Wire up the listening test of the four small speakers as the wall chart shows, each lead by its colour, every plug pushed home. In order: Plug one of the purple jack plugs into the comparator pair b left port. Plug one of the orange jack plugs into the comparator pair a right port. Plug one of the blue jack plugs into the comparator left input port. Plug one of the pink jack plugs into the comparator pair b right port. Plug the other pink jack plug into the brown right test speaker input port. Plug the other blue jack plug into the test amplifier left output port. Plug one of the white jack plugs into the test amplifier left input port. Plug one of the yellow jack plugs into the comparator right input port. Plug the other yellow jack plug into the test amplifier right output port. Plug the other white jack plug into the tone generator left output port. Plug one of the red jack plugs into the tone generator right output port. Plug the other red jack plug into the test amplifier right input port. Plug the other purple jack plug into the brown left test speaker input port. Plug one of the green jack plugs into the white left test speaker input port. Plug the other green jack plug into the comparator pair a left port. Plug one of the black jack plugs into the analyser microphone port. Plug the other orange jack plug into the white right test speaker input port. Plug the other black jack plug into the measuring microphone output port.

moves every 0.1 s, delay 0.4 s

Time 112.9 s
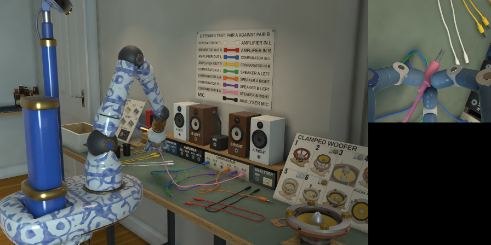C511 R465621702482579559571469563010t500485632i509505631m488508633e449511618

R536479475500512500500
R537481472501512500500
R538483470501513500500
R538484470500513500500
R538484471500512499500i500500501m506491493
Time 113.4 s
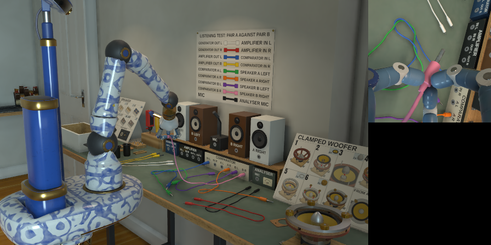C511 R484605691496578562584469545010t500485632i509505631m488508633e440506607

R538484471500512499500
R538484471500512500500i501500501m506492494
R537487474501512500500t500505497m505493495
R535491479501513499500
R533498487500513499500i501501500
